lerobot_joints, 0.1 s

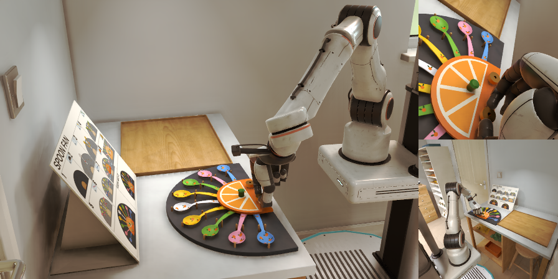R joints -46 31 88 -59 108 110, 492 298 33, 2 0 -100, -1 -100 0, 8, tips 24 45 155, 25 86 157, 9 61 102, -14 57 91, -30 56 82. Torso joints 387. Base. Camera 732 1252 627, -10 -91 -39, -99 12 -2
{"j1.pos": -46.4, "j2.pos": 30.9, "j3.pos": 88.3, "j4.pos": -59.2, "j5.pos": 108.2, "j6.pos": 109.5, "grip.pos": 6, "thumb_x.pos": 24.0, "thumb_y.pos": 44.7, "thumb_z.pos": 154.6, "index_x.pos": 25.0, "index_y.pos": 86.2, "index_z.pos": 156.5, "middle_x.pos": 8.7, "middle_y.pos": 61.5, "middle_z.pos": 102.1, "ring_x.pos": -14.3, "ring_y.pos": 57.1, "ring_z.pos": 91.3, "little_x.pos": -30.4, "little_y.pos": 55.7, "little_z.pos": 82.0, "t1.pos": 387.0, "forward.pos": 0.0, "left.pos": 0.0, "turn_left.pos": 0.0}

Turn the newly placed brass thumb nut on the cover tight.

{"j1.pos": -41.9, "j2.pos": 37.7, "j3.pos": 77.5, "j4.pos": -55.3, "j5.pos": 123.4, "j6.pos": 119.1, "grip.pos": 0, "thumb_x.pos": 24.7, "thumb_y.pos": 50.3, "thumb_z.pos": 152.2, "index_x.pos": 25.5, "index_y.pos": 82.2, "index_z.pos": 154.6, "middle_x.pos": 8.7, "middle_y.pos": 61.5, "middle_z.pos": 97.2, "ring_x.pos": -14.3, "ring_y.pos": 57.1, "ring_z.pos": 87.5, "little_x.pos": -29.3, "little_y.pos": 56.7, "little_z.pos": 78.2, "t1.pos": 387.1, "forward.pos": 0.0, "left.pos": -0.1, "turn_left.pos": 0.0}
